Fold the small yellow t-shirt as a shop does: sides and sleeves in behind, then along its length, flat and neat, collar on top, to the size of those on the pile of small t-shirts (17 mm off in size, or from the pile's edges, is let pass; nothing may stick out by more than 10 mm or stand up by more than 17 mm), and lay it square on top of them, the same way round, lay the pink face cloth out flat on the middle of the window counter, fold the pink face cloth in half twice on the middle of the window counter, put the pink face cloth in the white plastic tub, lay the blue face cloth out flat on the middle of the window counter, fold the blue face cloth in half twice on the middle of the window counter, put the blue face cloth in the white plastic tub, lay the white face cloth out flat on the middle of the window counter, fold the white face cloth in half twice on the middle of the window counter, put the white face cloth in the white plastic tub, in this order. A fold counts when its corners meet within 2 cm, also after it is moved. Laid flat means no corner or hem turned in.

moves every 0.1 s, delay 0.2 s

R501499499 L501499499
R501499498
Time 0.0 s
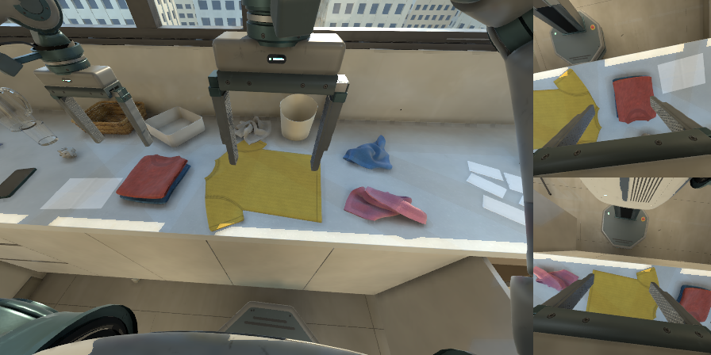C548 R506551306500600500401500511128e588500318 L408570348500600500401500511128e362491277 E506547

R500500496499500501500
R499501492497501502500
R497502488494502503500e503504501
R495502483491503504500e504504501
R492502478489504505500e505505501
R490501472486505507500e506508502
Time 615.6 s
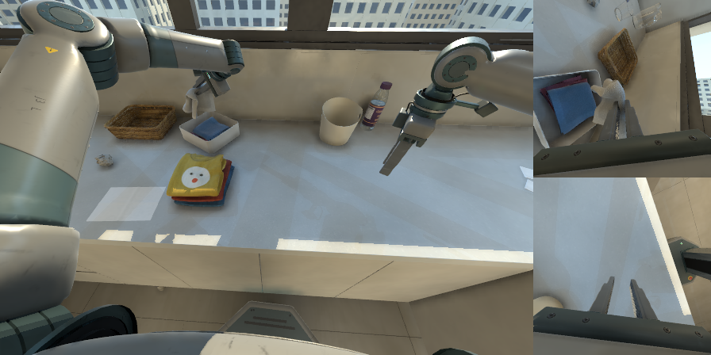C548 R591590341500600500442500419036e652535283 L431573439434555551457416534012e423517340 E506548

L466507519501494501500
L468507517501495501500
L471507516502496501500
L473506514502496501500
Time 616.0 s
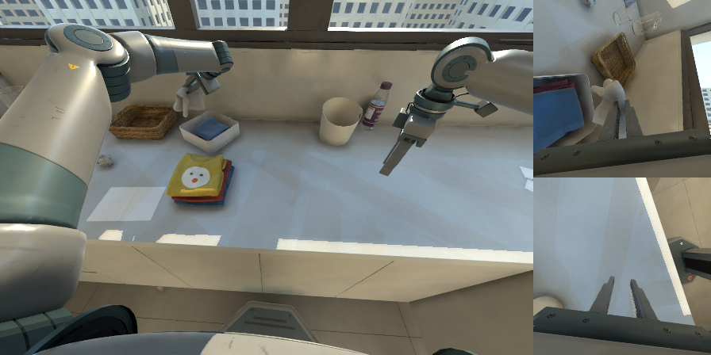C548 R591590341500600500442500419036e652535283 L418575447430554546455416530012e424524342 E506548

L476506511501496500500
L484503507
hold
hold
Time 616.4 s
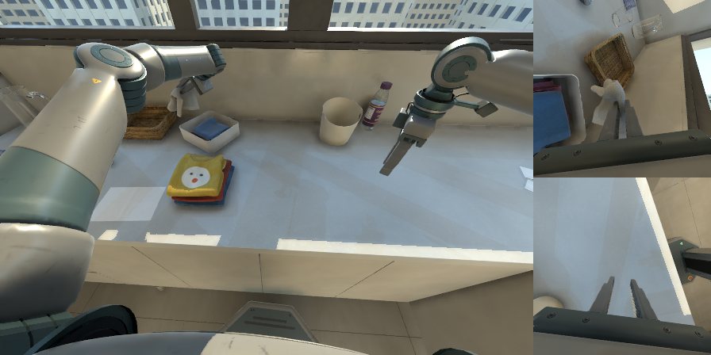C548 R591590341500600500442500419036e652535283 L409577453427553543454415527012e428531344 E506548

hold
hold
hold
hold
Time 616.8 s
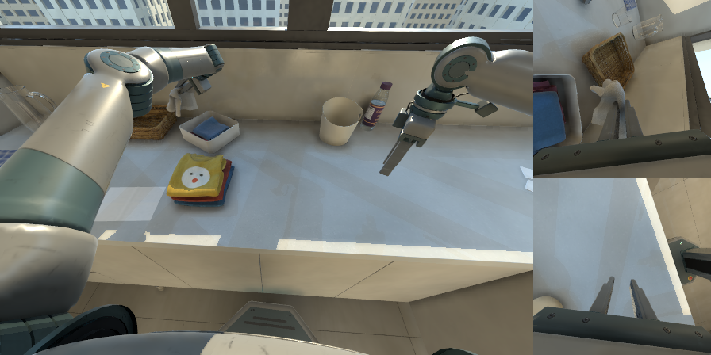C548 R591590341500600500442500419036e652535283 L407578454427553542454415526012e429533344 E506548

L499499498
hold
hold
hold
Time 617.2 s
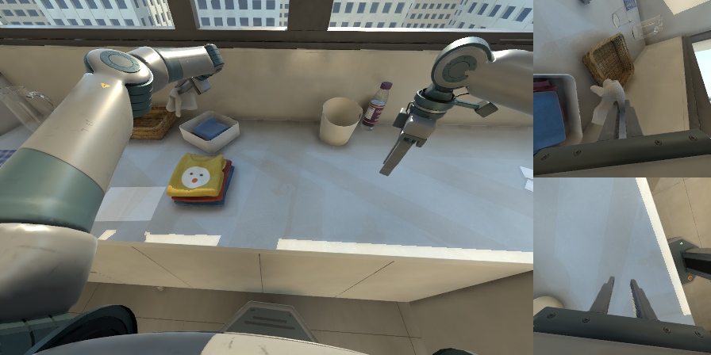C548 R591590341500600500442500419036e652535283 L407578454427553542454415526012e429533344 E506548

hold
hold
L499503498
L499507498
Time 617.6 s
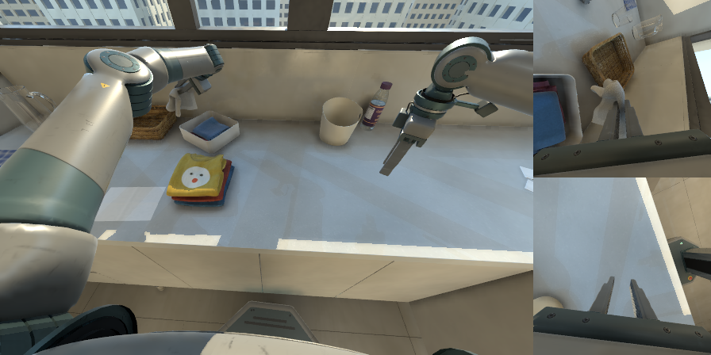C548 R591590341500600500442500419036e652535283 L407578454427553542454415526012e429533344 E506548

L500512498
L501513498
L502515498
L503515497e508509502
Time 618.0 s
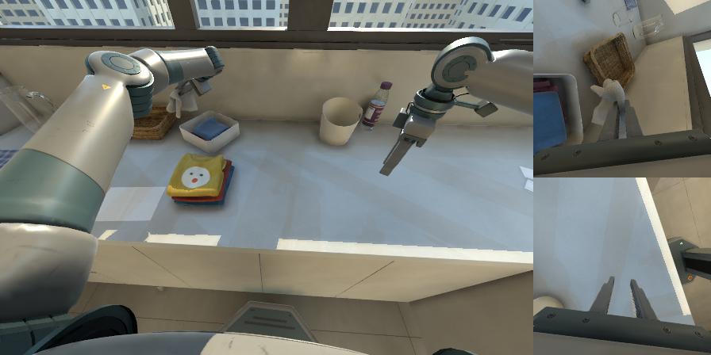C548 R591590341500600500442500419036e652535283 L407580454427553542454415526012e429534345 E506548

L504515497
L505514496
L507514494500500499500
L510514492
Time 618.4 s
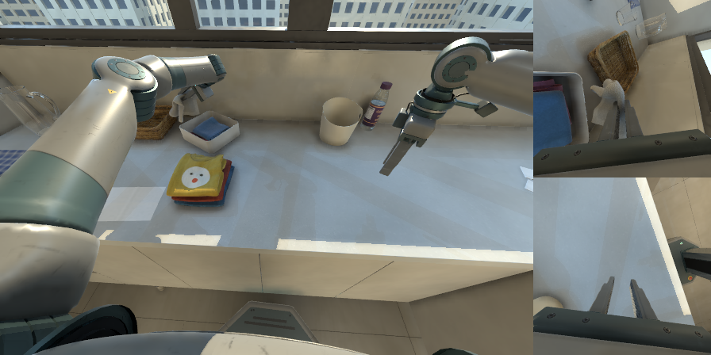C548 R591591341500600500442500419036e652535283 L408585454426553542454415526012e430536345 E506548

L513514490499500498500
L516513488499500498500
L518511487499500497500
L519508487499500497500
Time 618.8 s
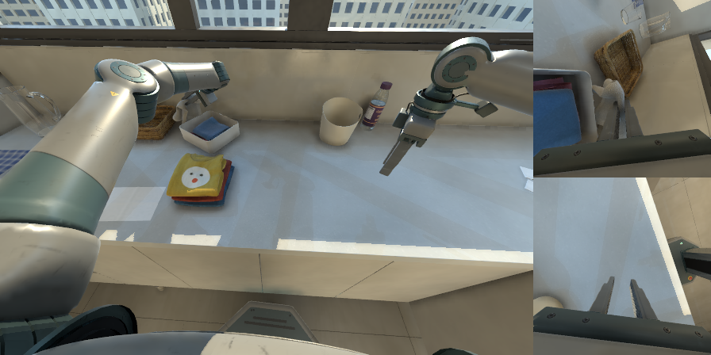C548 R591591341500600500442500419036e652535283 L412590452427554542453416527012e430537345 E506548

L519506487498500497500
L520504487498500497500
L520504486498499497500
L521503486498499496500
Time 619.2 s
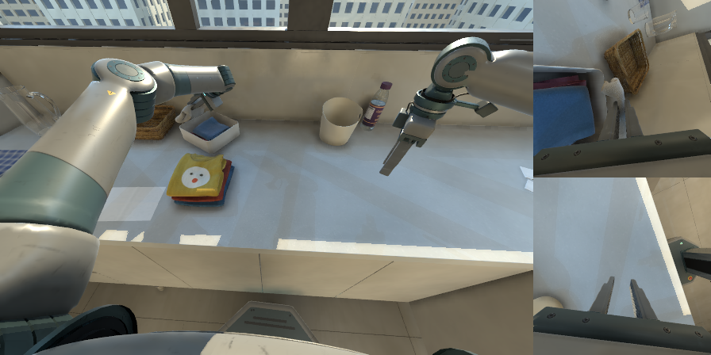C548 R591591341500600500442500419036e652535283 L418594448429557541451418528012e429536345 E506548

L521503486498500496500e507497501
L520503487498500496500
L519503487498500497500
L518503488498500497500
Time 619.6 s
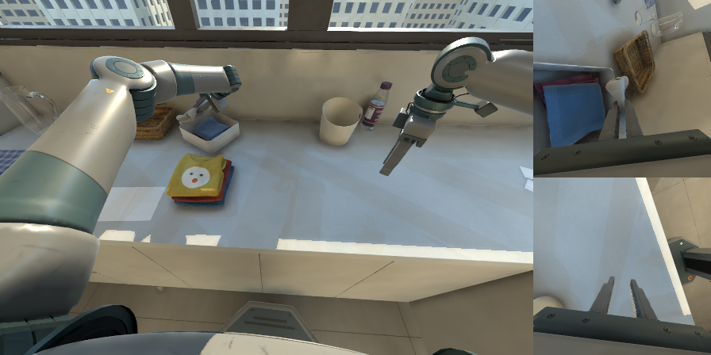C548 R591591341500600500442500419036e652535283 L425596444431560540448420530012e430535345 E506548

L518504488498500497500
L516505489498500496500
L515505489
L514505490499500497500
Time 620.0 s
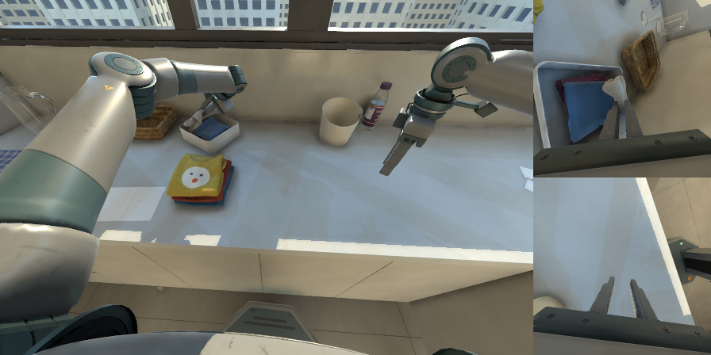C548 R591591341500600500442500419036e652535283 L432597440433563539445423532012e430534345 E506548

L513505491499500498500
L512505492499500498500
L510505493499500498500
L508505493499500498500
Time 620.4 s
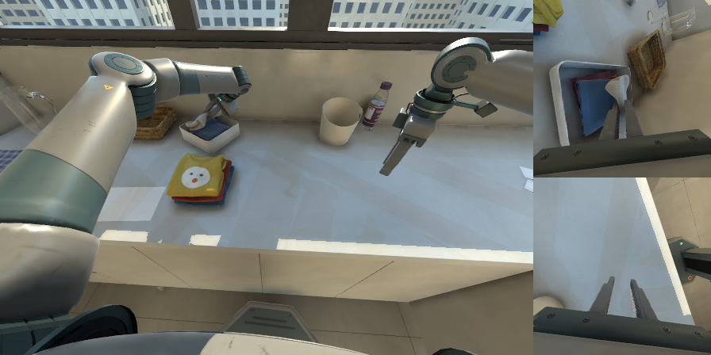C548 R591591341500600500442500419036e652535283 L437599437435566538443425533012e431534345 E506548

L505503495
hold
hold
hold
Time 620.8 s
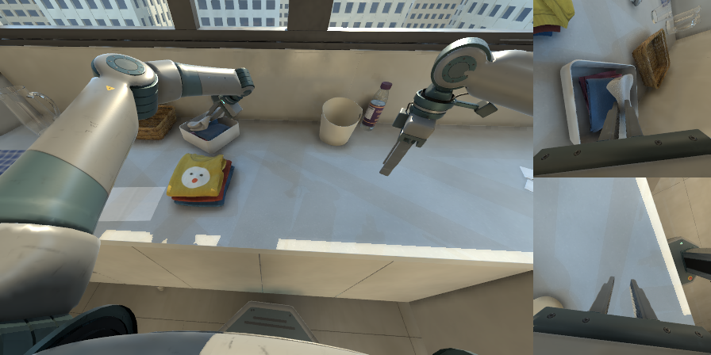C548 R591591341500600500442500419036e652535283 L440601435436568537441426534012e431534345 E506548

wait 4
L500499498
L501500497
L503502496500500499500
L505504495499500498500
L507505495e508502501
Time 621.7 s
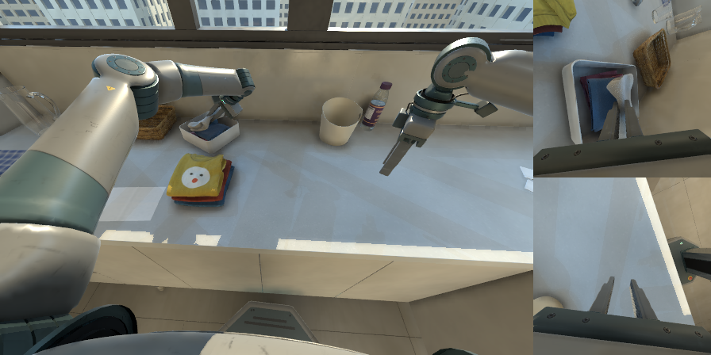C548 R591591341500600500442500419036e652535283 L441601435436568537441427534012e432534345 E506548

L507506494499500498500
L508507494499500498500
L507508494
L507510494499500498500
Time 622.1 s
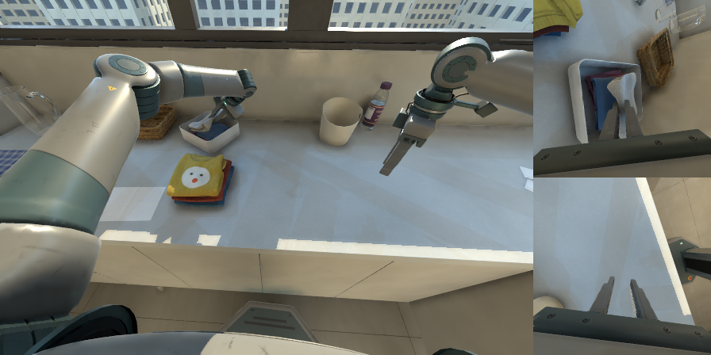C548 R591591341500600500442500419036e652535283 L443603434438569536440428535012e432534345 E506548

L506510495
L505509495499500498497
L504508496
L503506496
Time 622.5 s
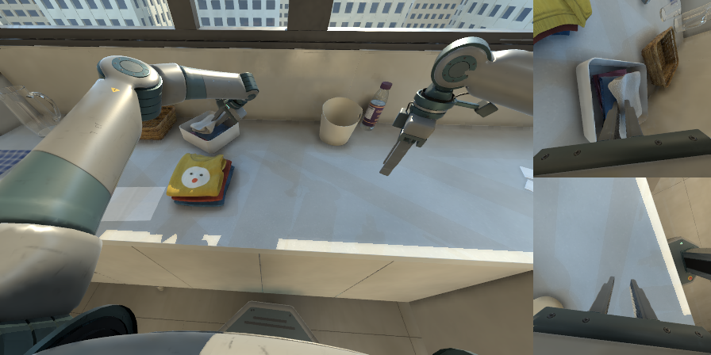C548 R591590341500600500442500419036e652535283 L446606432439571535439429535012e433536345 E506548

L502504497
hold
hold
hold
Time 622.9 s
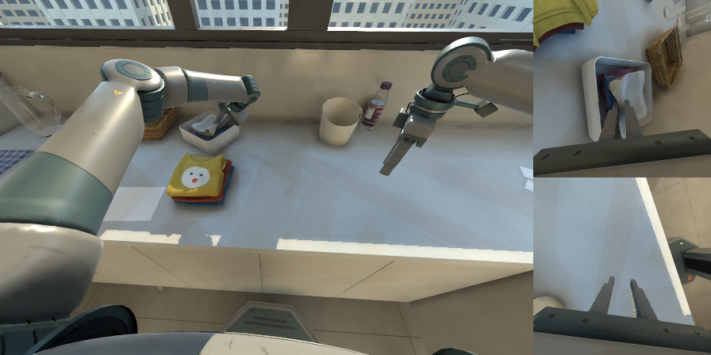C548 R591590341500600500442500419036e652535283 L447609431440572535438430536011e433537345 E506548

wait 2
L499500499
L500502498500500499500
L500503498
L500504498499500498500
L500503498
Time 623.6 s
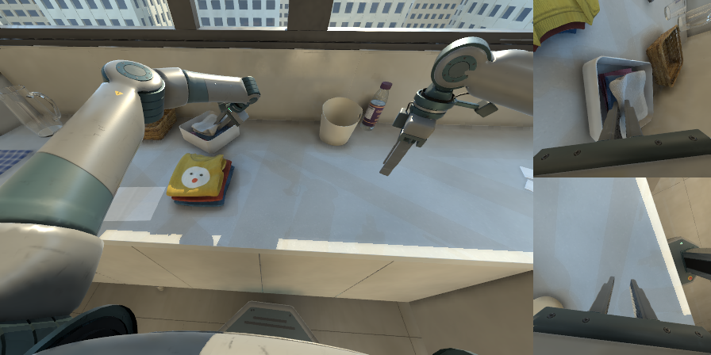C548 R591591341500600500442500419036e652535283 L447609431440572535438430536011e433537346 E506548

L500503498
hold
hold
hold
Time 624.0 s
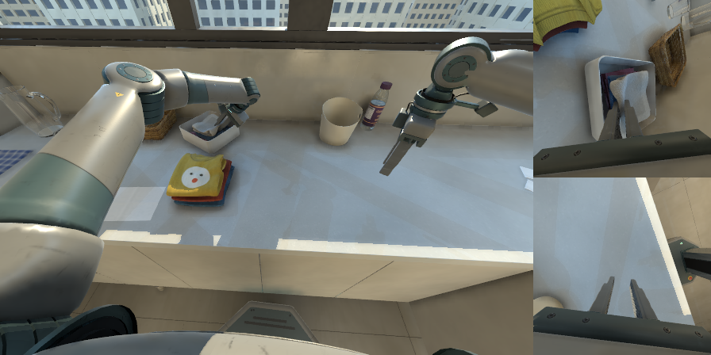C548 R591590341500600500442500419036e652535283 L448611431441573534437432536011e433538346 E506548

hold
L499498499500500500505
L498497500500500500513
L497496500
L496495501500500500509
L495495501
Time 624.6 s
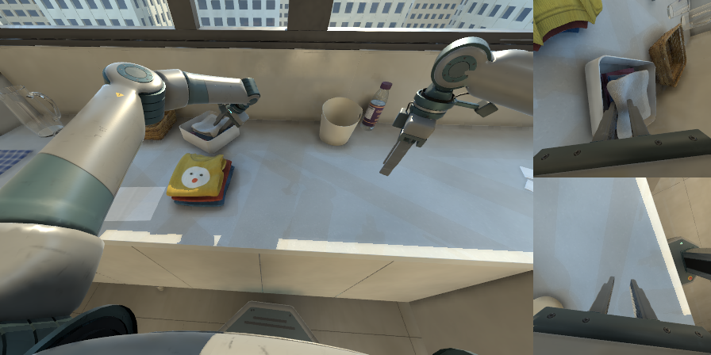C548 R591590341500600500442500419036e652535283 L448611431441573534437431537024e433538346 E506548

L494495501500500500509
L494495501
L495494501
L498494499500500499500
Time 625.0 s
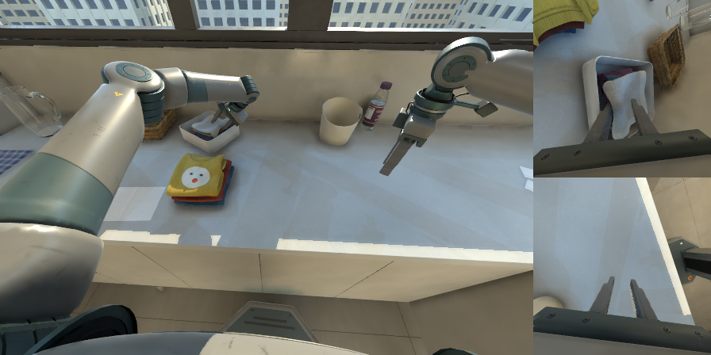C548 R591590341500600500442500419036e652535283 L447609432441573534437431537042e433538346 E506548

L501494498499500498503
L504494496499500497500
L505494495498500497500
L507493494498500496500
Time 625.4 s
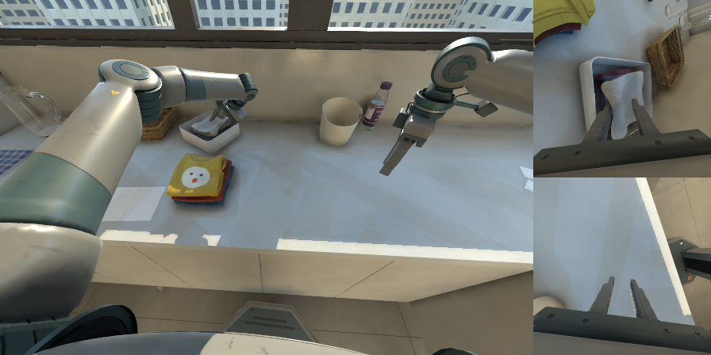C548 R591591341500600500442500419036e652535283 L446608432441573534436432537045e432537345 E506548

L507493494498500496500
L507492494498500495500
L507492494498500495500
L507492494497500495500
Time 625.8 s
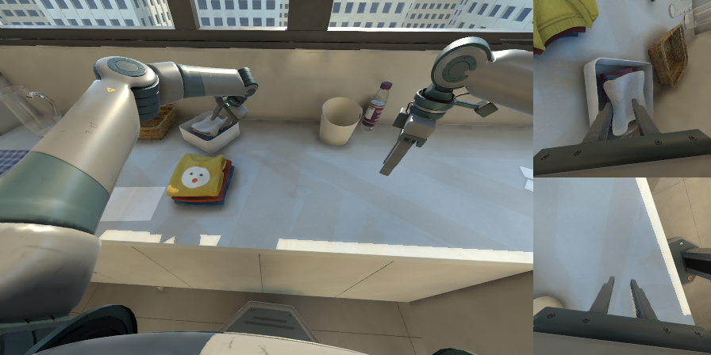C548 R591591341500600500442500419036e652535283 L448606431444577532434436538045e431535345 E506548

L508491494497500495500
L507490494497500495500
L507489494497500495500
L507488495497499495500
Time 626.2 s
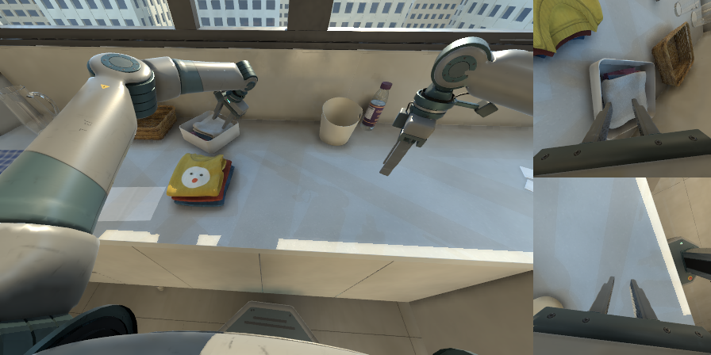C548 R591590341500600500442500419036e652535283 L451603429449580530430441540045e431534345 E506548

L506488495497499495500e505494499
L506488495498500495500
L506488495498500496500
L505488495498500496500
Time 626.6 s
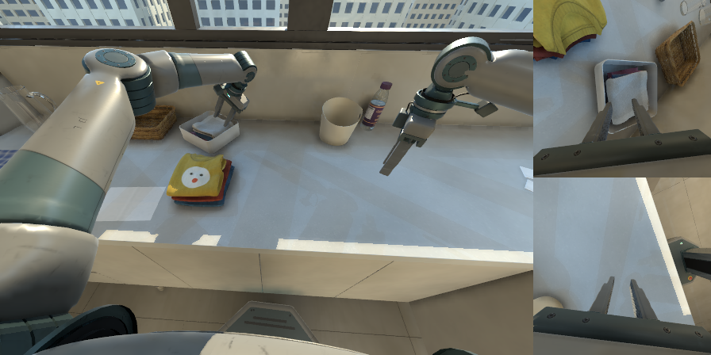C548 R591590341500600500442500419036e652535283 L454600428453584527427446542045e431532344 E506548

L505488495498500497500
L504490496498500497500
L503491496
hold
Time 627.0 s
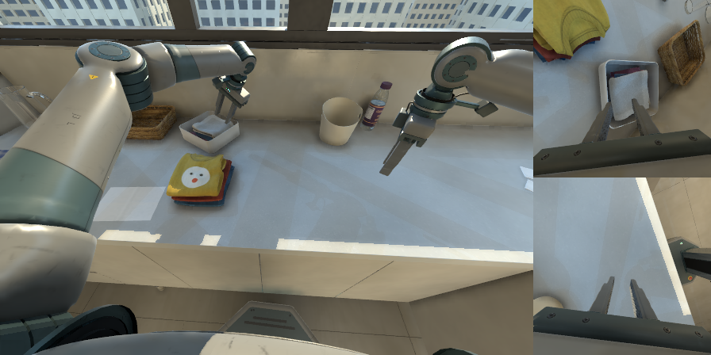C548 R591590341500600500442500419036e652535283 L456596426457587525424451543045e430529344 E506548

L500496498500500499500
hold
hold
hold
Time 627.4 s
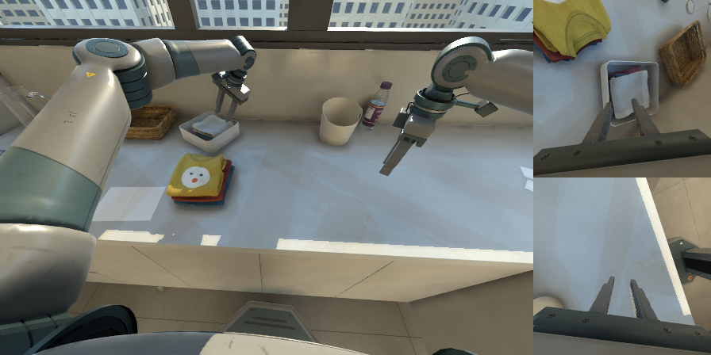C548 R591590341500600500442500419036e652535283 L457594426459588523424453544045e430528344 E506548

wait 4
L498499499
hold
hold
L496498501502503499500
L494497503503507498500
L492496504505510497500
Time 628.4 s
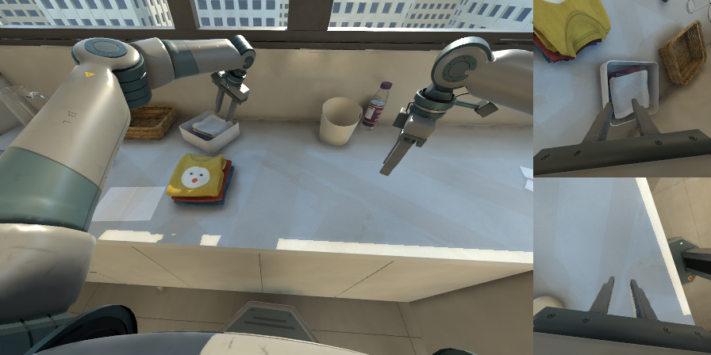C548 R591590341500600500442500419036e652535283 L457594426459588524424453544045e430528344 E506548

L491495505505512496500
L489495507506513495500
L489495509507514495500
L488495511507516495500
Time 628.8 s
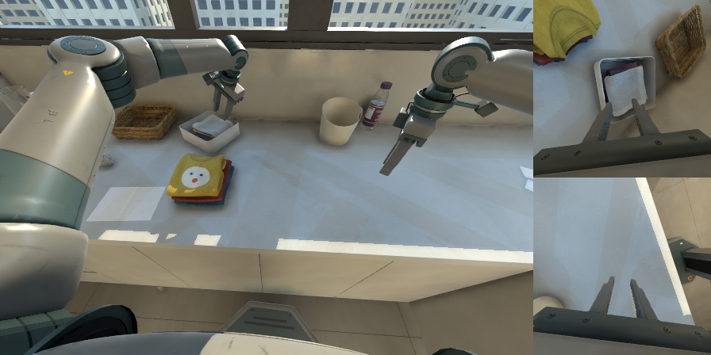C548 R591590341500600500442500419036e652535283 L454593428465588533427453550045e422527342 E506548

L488495511508517494500e463502489
L488496512508518494500
L488496512509519493500
L488497514509520493500
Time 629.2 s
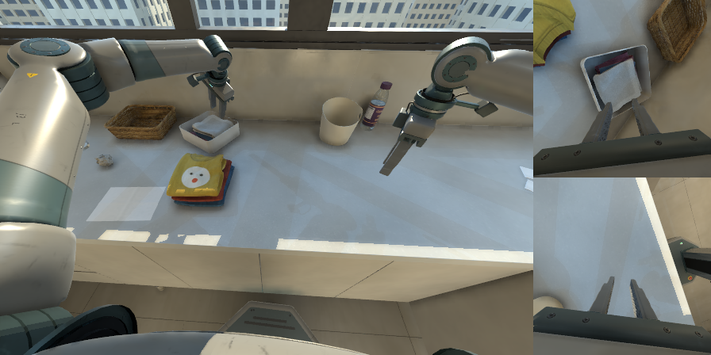C548 R591590341500600500442500419036e652535283 L451591432478586545435453559045e410527339 E506548

L488497515510520493500
L489498516510521493500
L490497516511521493500
L490498516510522493500
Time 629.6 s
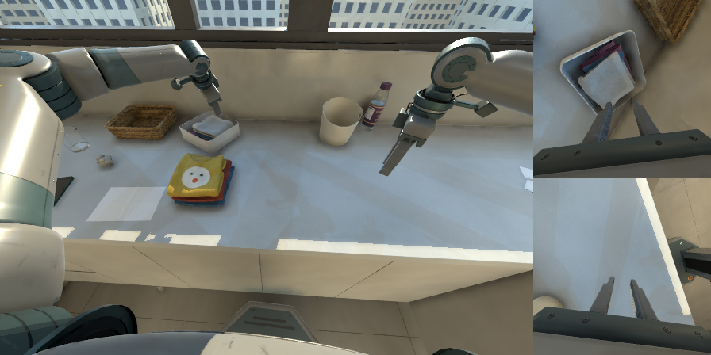C548 R591591341500600500442500419036e652535284 L447591437496582557445451568045e396530334 E506548

L491499516510522493500
L491500517510521493500e482521491
L492502518510521493500
L493502518510520493500
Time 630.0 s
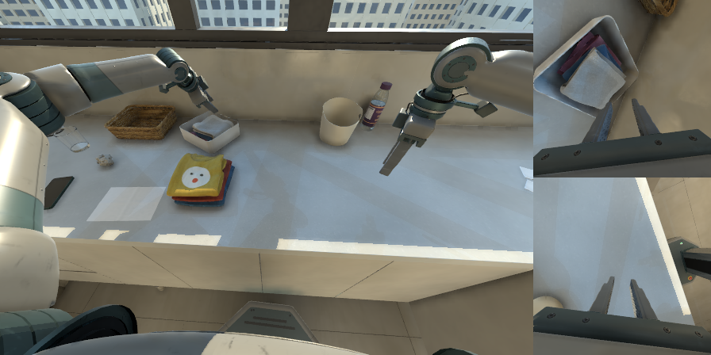C548 R591591341500600500442500419036e652535284 L444591443518575564460447574045e386537329 E506548

L493502518510520493500
L494503518510519493500
L494503517510518494500
L495504516509517494500
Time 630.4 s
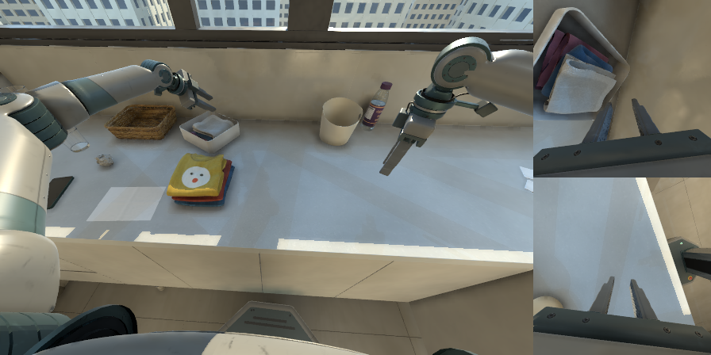C548 R591590341500600500442500419036e652535284 L442592449539566564473441576045e382545327 E506548

L496504515509516495500
L497504514508515495500
L498504513508514496500
L498503512507512496500
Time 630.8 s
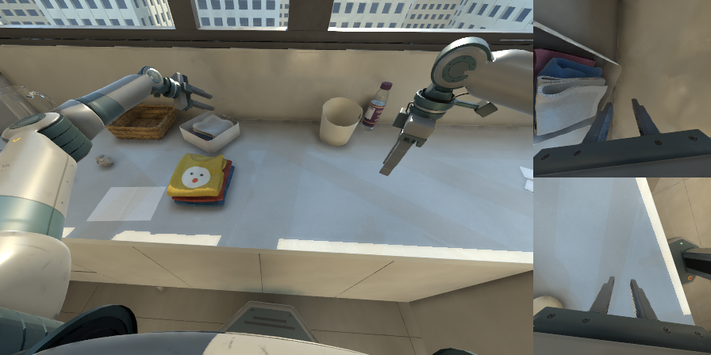C548 R591590341500600500442500419036e652535283 L440593455556556561484436575045e385556329 E506548

L499503509506510497500
L501503504504507498500
hold
L501499498
